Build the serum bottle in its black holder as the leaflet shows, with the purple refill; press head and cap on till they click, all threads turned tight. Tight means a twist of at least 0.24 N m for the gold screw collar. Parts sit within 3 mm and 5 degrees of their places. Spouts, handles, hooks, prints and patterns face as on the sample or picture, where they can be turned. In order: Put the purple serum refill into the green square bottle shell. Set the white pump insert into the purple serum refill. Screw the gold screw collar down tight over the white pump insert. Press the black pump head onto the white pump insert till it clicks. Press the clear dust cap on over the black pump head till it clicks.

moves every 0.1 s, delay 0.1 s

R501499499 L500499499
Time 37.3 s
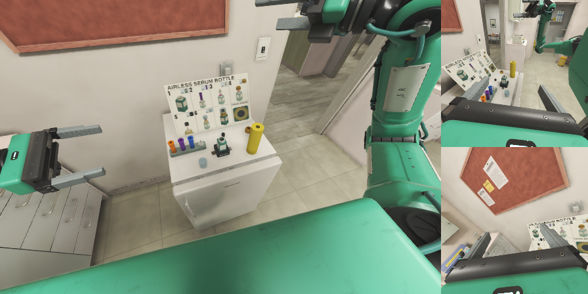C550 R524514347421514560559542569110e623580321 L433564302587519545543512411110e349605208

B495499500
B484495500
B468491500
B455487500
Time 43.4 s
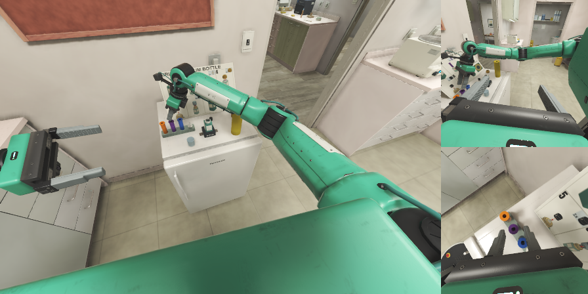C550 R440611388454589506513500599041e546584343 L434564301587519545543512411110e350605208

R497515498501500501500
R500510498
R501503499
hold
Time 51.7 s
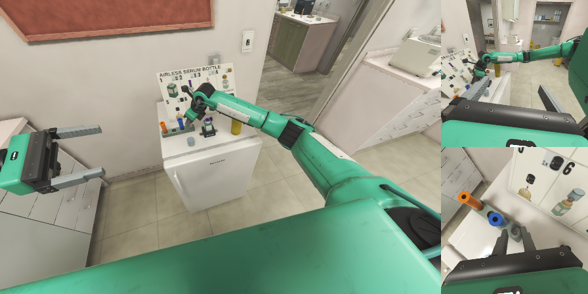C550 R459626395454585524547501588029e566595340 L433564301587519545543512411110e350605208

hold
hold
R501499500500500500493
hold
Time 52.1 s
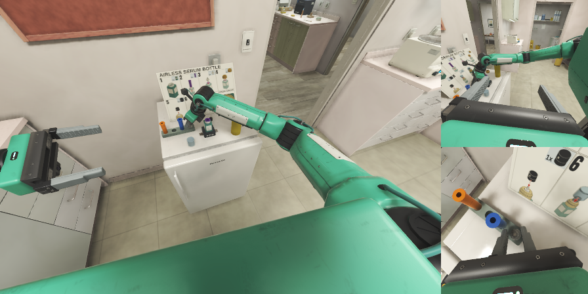C550 R458629395454585524546500589029e565596340 L433564301587519545543512411110e350605208

R501500499
hold
R502499499500501500488
hold
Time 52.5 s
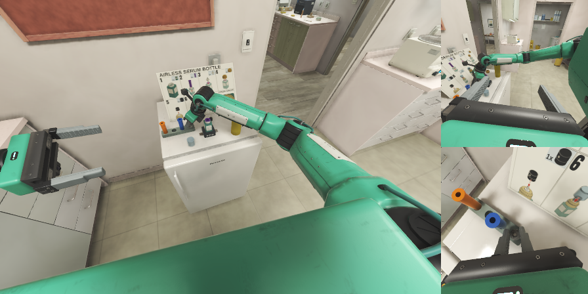C550 R458629395454586524546501589022e565596339 L433564301587519545543512411110e350605208

hold
hold
R501499500500499500497
hold
R500499499
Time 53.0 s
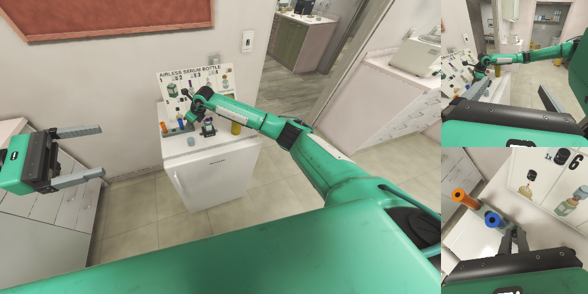C550 R458629395454586524547501588012e565596340 L433564301587519545543512411110e350605208

hold
hold
hold
R501492499
R502483499
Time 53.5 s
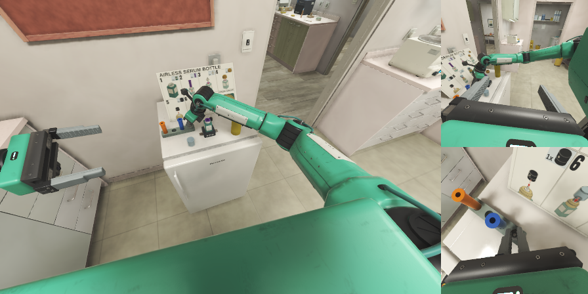C550 R458629395454586523546501589012e565596340 L433564301587519545543512411110e350605208

R504470499501499501500
R509461498500497500500
R522460494500496500500
R535465490500495500500
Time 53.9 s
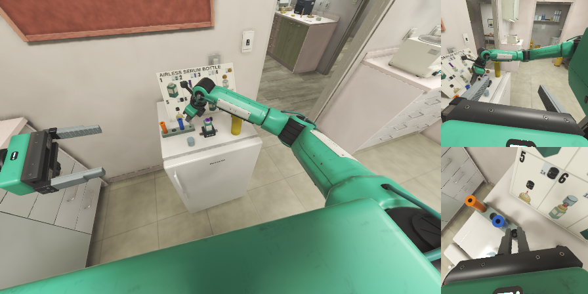C550 R459619394453585523545500589012e566591341 L433564301587519545543512411110e350605208

R544470488500494500500
R546474488500494500500
R545482488499494500500
R542490488499494500500
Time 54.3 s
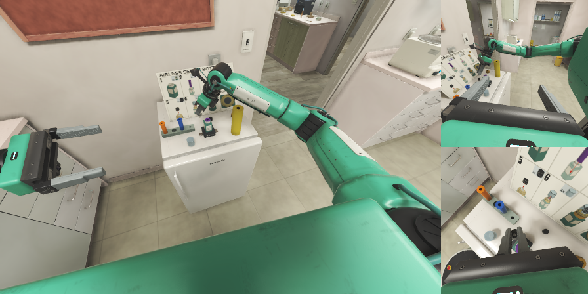C550 R475606390452585520538499593012e582586340 L433564301587519545543512411110e350605208

R529501491499495500500
R514510495500496500500
R504510498
hold
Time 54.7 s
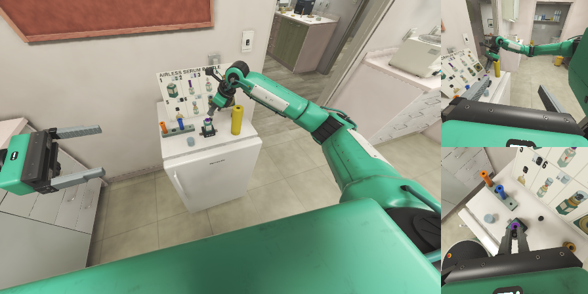C550 R487605387451585516531500595012e593587337 L433564302587519545543512411110e349605208

hold
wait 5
R500499499
hold
hold
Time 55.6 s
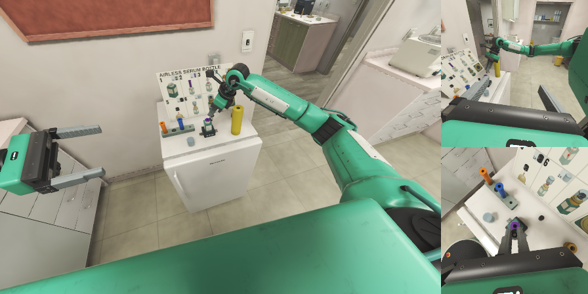C550 R487606387451585516530500595012e593587336 L433564301587519545543512411110e350605208

hold
R497500501
R492500502
R488501503500500499500
R488502504
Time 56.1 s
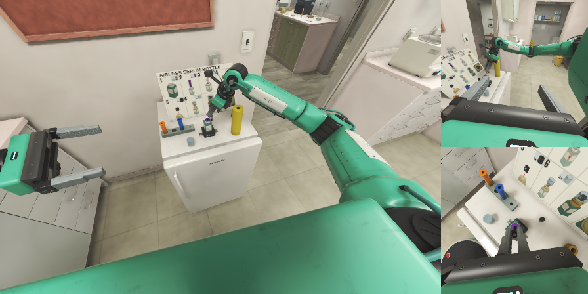C550 R485607387451585516530500595012e591587337 L433564301587519545543512411110e350605208

R492504502
R497505501
R500504499
R501501499
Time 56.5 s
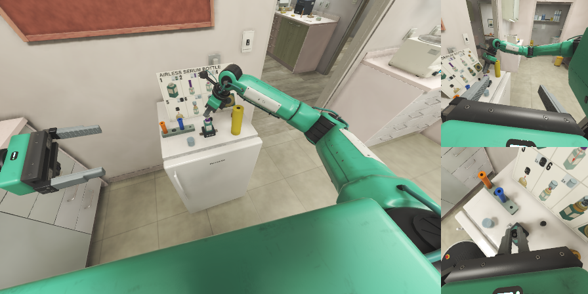C550 R482609388452586516530500595012e588588338 L433564301587519545543512411110e350605208

hold
hold
R501503499
R501507499
R501509499
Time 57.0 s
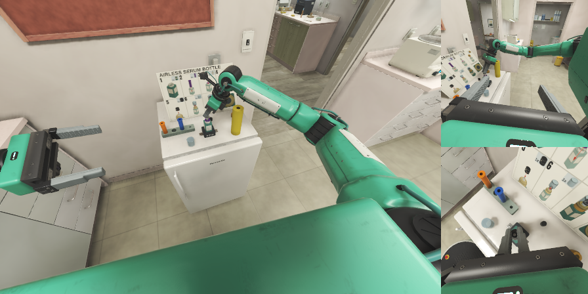C550 R482610388451586516530500595012e588588338 L433564301587519545543512411110e350605208

R501508500
R501505499
R501502499499500500517
hold
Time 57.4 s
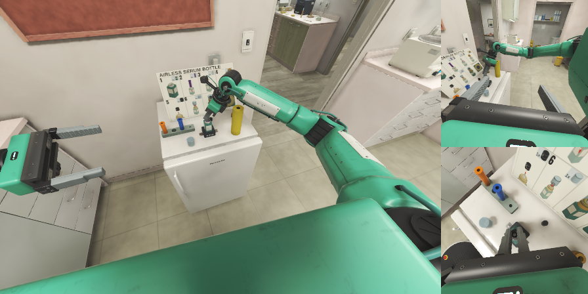C550 R482613388451586516530500595012e588590337 L433564301587519545543512411110e350605208

R501499500500500500500
hold
R501499499
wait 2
R501491499
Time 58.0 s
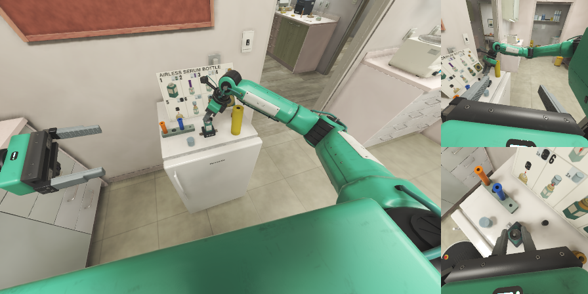C550 R482613388451586515530500595029e588590337 L433564301587519545543512411110e350605208

R502483501500499500508
R511480509500495497500
R522483518500491493508
R532489529501488490500
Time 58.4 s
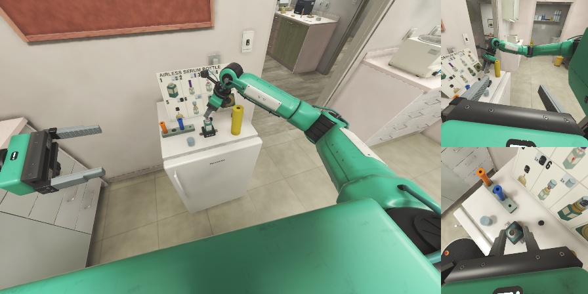C550 R485607391454588513526499597041e587587339 L433564301587519545543512411110e350605208

R539496535501486488506
R542501538501485488500
R543502538501484488507
R540507534501484488500
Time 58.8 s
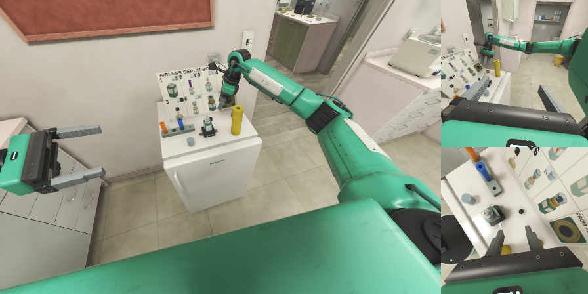C550 R500607406467594505505496600054e586578341 L433564301587519545543512411110e350605208

R536512530501484487500
R530521524501485487500
R524527519501485487500
R518534514501485488500
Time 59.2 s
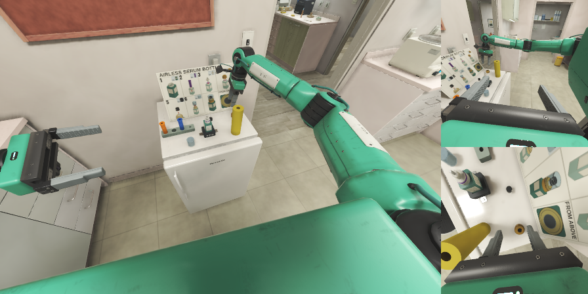C550 R514614417483599500482497598054e580572344 L433564301587519545543512411110e350605208

R513537508501486489503
R507532503501490492500
R504522501501493494500
R502511499
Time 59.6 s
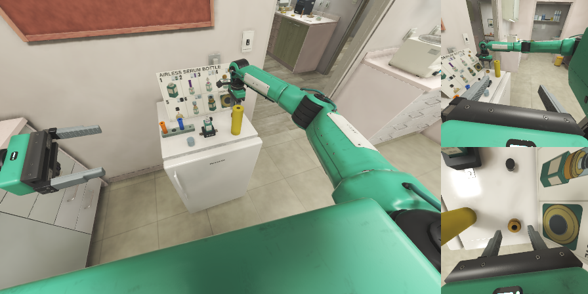C550 R518628421497600499464500593057e574574345 L433564301587519545543512411110e350605208

R501503498501499499500
hold
hold
hold
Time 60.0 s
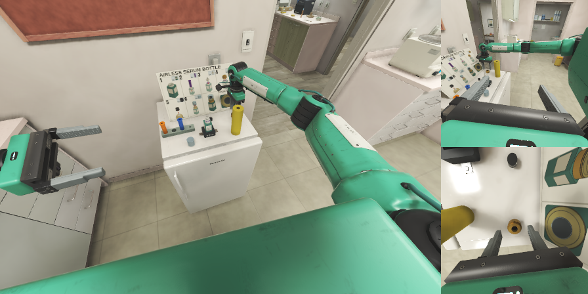C550 R519629421499600500462500593057e573575345 L433564301587519545543512411110e350605208

R500506499
R501513499
R501517499
R501515500500500500491
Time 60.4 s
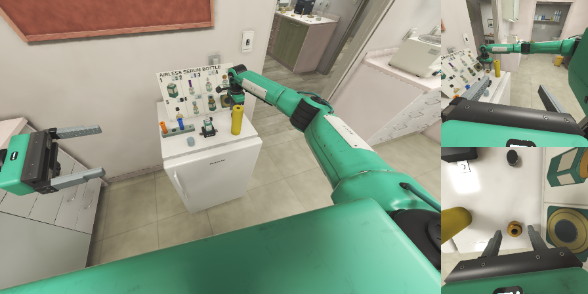C550 R519633421499600500462500593057e573576345 L433564301587519545543512411110e350605208

R501509499
R501504499
hold
hold
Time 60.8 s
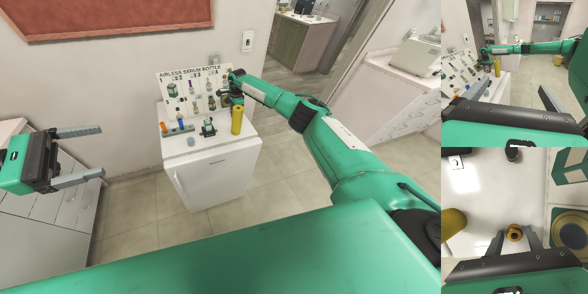C550 R519637421499600499462500593048e572578344 L433564301587519545543512411110e350605208

R501499499500500500482
hold
hold
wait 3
R500492499500498501500
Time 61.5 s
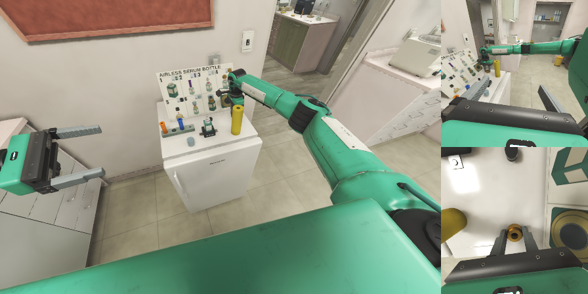C550 R519637421499600499462500593034e572578344 L433564301587519545543512411110e350605208

R500483499500496501500
R501472499500491500500
R500465498500486500500
R495464494500482500500
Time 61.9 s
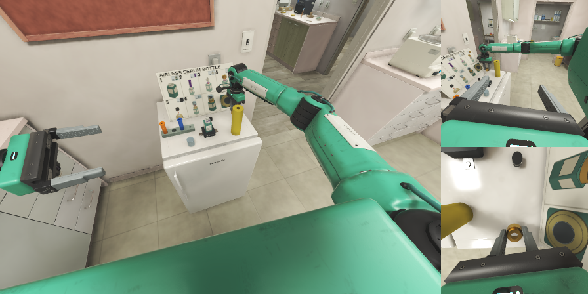C550 R518629421499600499454500589034e573576345 L433564301587519545543512411110e350605208

R489467489500481500500e499491501
R483473484500480500500e497495501
R478478480500480500500e497493501
R474482475500480500500e495494502
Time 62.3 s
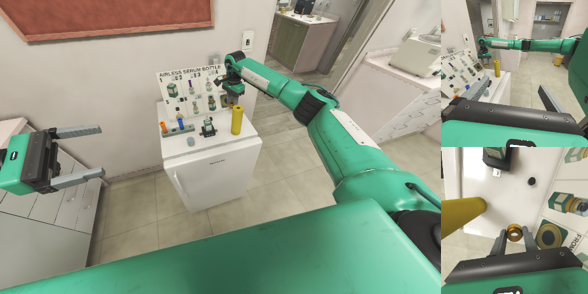C550 R513617416499600500431499572034e574571345 L433564301587519545543512411110e350605208

R471485473500480500500
R470488472499481500500
R469488471499481500500
R469488471500481500500
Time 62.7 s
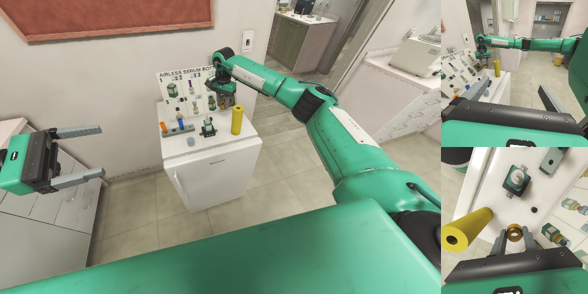C550 R500611405499600500413500550034e572569346 L433564301587519545543512411110e350605208

R470488471500481500500
R472490473500481500500
R475493477500483500500
R483497484499487501500
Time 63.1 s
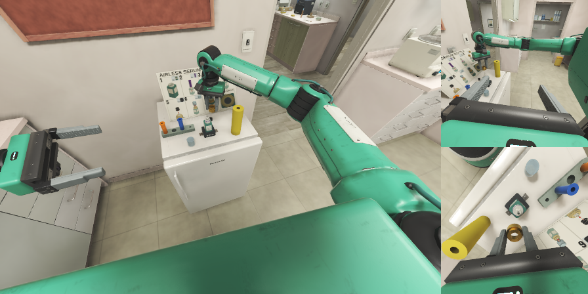C550 R488607394500600500403500524034e568567347 L433564301587519545543512411110e350605208

R491500490499492501500
R497501495500496500500
R500500498
hold
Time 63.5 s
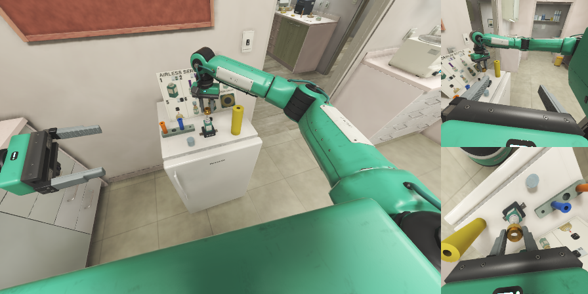C550 R484607390500600500401500513034e565567347 L433564301587519545543512411110e350605208

hold
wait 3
R501499499500498501500
R500500498500495501500
R500501497500491500500
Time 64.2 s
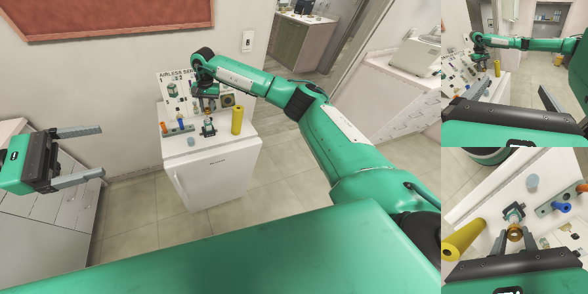C550 R484607391499600500401499512034e565567347 L433564301587519545543512411110e350605208

R500501496500488500500
R500500495500486501500
R501501495501485501500
R501502495501485500500
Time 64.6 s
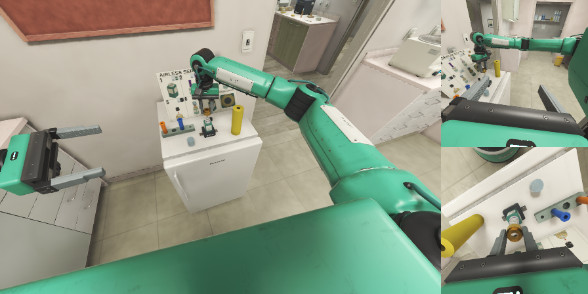C550 R483607389499600499400499496034e566568347 L433564301587519545543512411110e350605208

R500502495500485500504
R500504497500485500500
R501507498500485500500
R502509499500485500500
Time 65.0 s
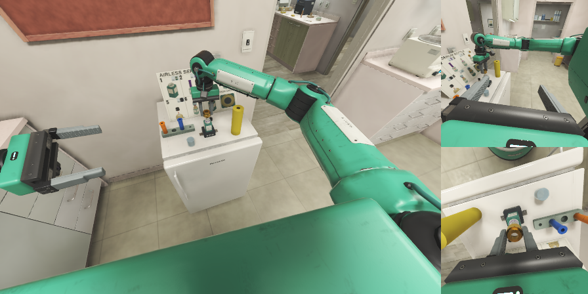C550 R483609388499600500403499474034e566568347 L433564301587519545543512411110e350605208

R501509499500486500492
R501507499500489500500
R501504499500493500500
hold
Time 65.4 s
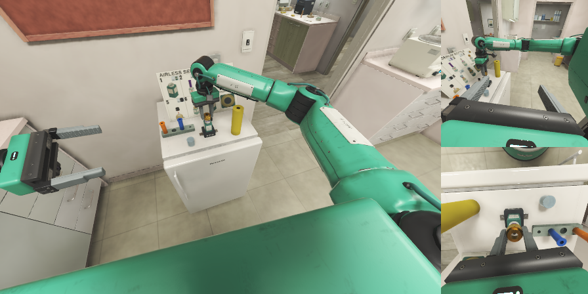C550 R483613388499600500410499456034e566569347 L433564301587519545543512411110e350605208

hold
hold
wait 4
R501502499
R501505499
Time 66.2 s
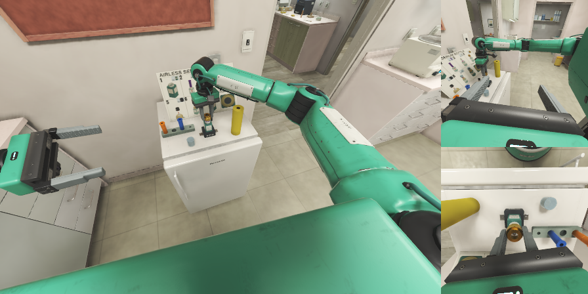C550 R483613388499600500411499454034e567569347 L433564301587519545543512411110e350605208

R501506499
R501505499
R501503499
hold
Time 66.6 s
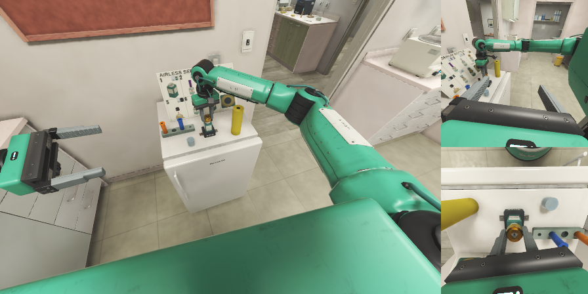C550 R483615388499600500411499454034e567570346 L433564301587519545543512411110e350605208

hold
R501500499
R501497499
R501494499
R501492499
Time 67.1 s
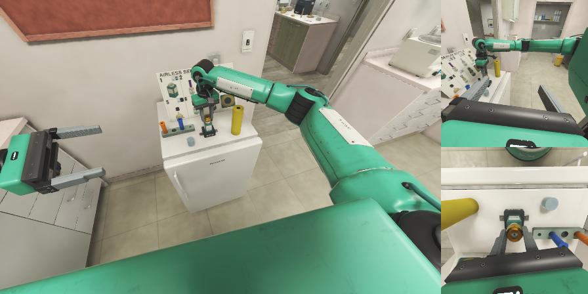C550 R483615388499600500411499454034e567570346 L433564301587519545543512411110e350605208

hold
hold
hold
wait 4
R501501499
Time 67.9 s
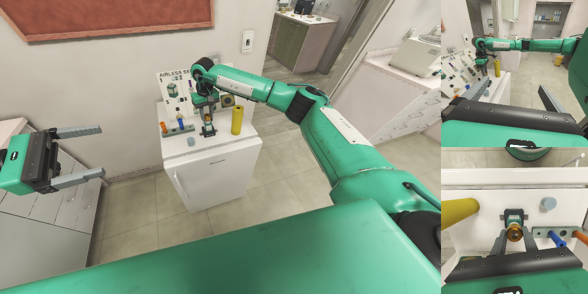C550 R483614388499600500411499454034e567569347 L433564301587519545543512411110e350605208

R501503499
R502505499
R502505499501499500500
R501503499
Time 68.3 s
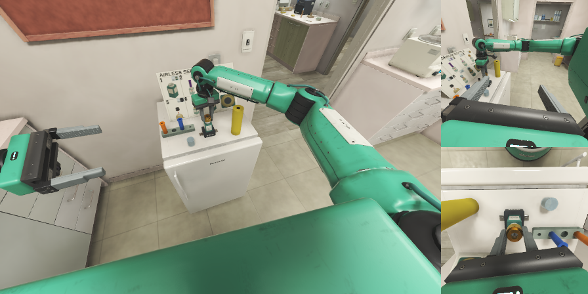C550 R483615387499600500411499454034e567570346 L433564301587519545543512411110e350605208

R501500499500500500500
hold
hold
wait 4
R501499499
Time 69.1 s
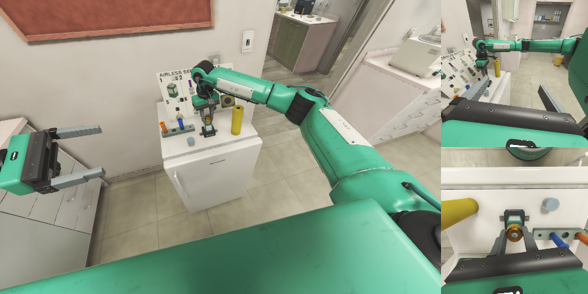C550 R483616387499600500412499453034e567571346 L433564301587519545543512411110e350605208

R501500499500504500500
R501500499500523499500
R501500499500543500500e495507500
R501500499500554500500
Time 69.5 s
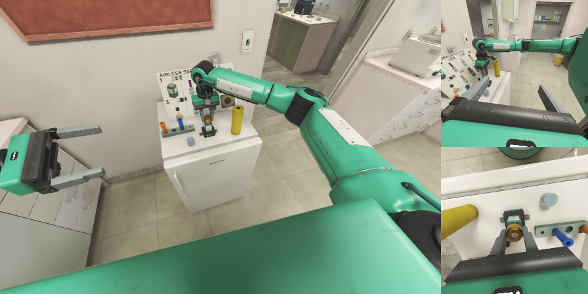C550 R483616387500600500403500474034e566571346 L433564301587519545543512411110e350605208

R501500499500556500500
R501500499500557500500
R501500499500557500500
R501500499500556500500e497510498
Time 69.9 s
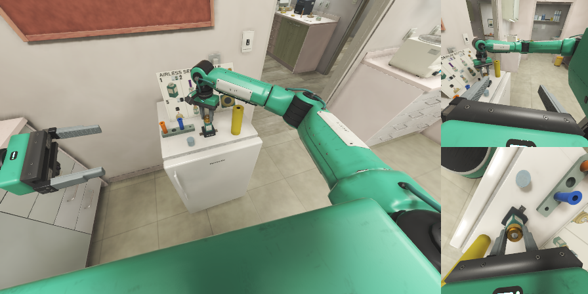C550 R483616387500600500415500552034e566573346 L433564301587519545543512411110e350605208

R501500499500556500500
R501500499500557500500
R501500499500557500500
R501500499500557500500
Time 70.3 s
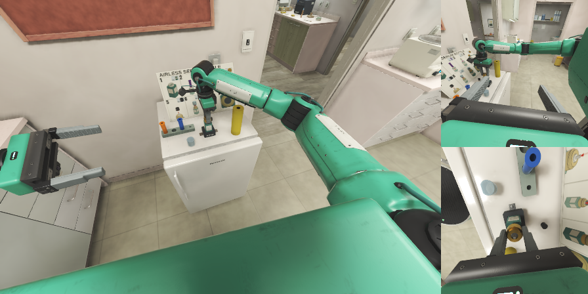C550 R483616388500600500480500598034e565577345 L433564301587519545543512411110e350605208

R501500498500557500500
R501500498500557499500
R501500498500557499500e497500500
R501500499500557500500
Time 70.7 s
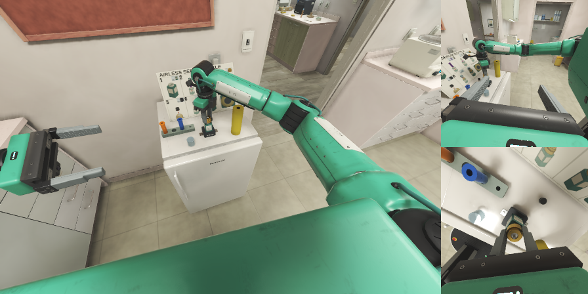C550 R483616388500600500558500582034e564579345 L433564301587519545543512411110e350605208

R501500499500557500500
R501500498500556500500
R501500498500557500500e499497501
R501500499500557500500
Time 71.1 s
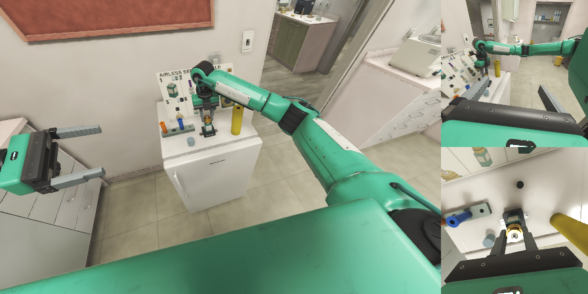C550 R483616388500600500599500513034e564581345 L433564301587519545543512411110e350605208

R501500499499557500500
R501500499500557500500e498501500
R501500498500557500500e500496501
R501500499500557500500
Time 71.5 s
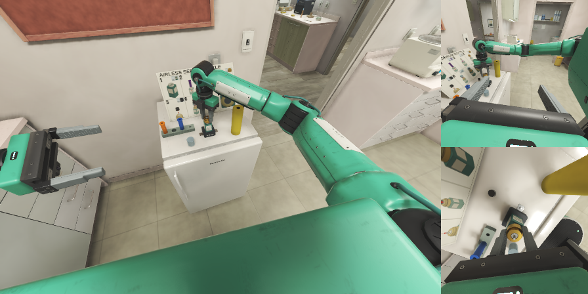C550 R483616388500600500577500436034e564580345 L433564301587519545543512411110e350605208

R500500499500556500500
R500500499500557500500
R500500499500553500500
R501500499500534501500
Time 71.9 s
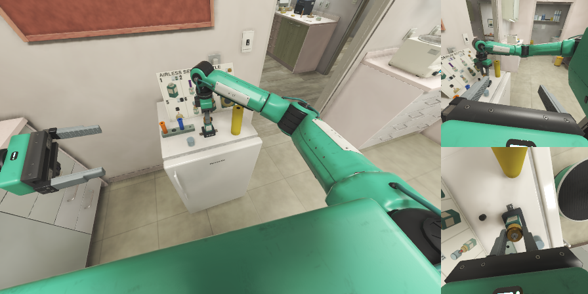C550 R483616388500600500506500400034e563581345 L433564301587519545543512411110e350605208

R501500499500514501500
hold
hold
R500499499499500500510
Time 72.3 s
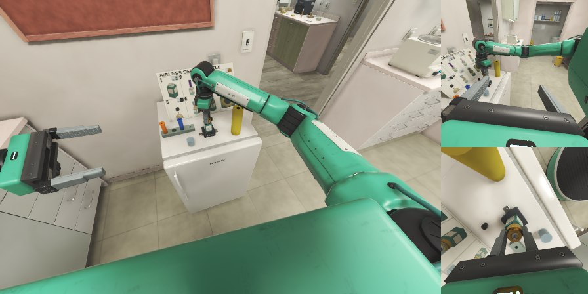C550 R484617388500600500485500401034e563583344 L433564301587519545543512411110e350605208

R500498499499496500500
R501498499499477501500
R502498500500456501500
R502499500500445501500
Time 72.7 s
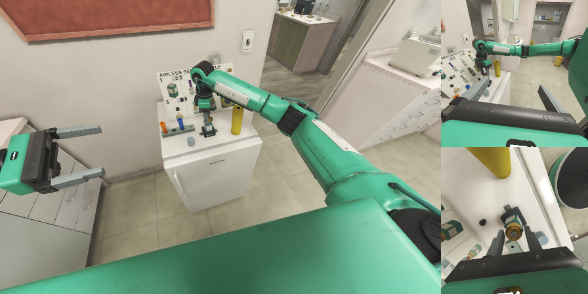C550 R483616387500600499506499400044e563582344 L433564301587519545543512411110e350605208

R501499499500443500500
R501499499500444500500
R501499499500444500500
R501499500500443501500
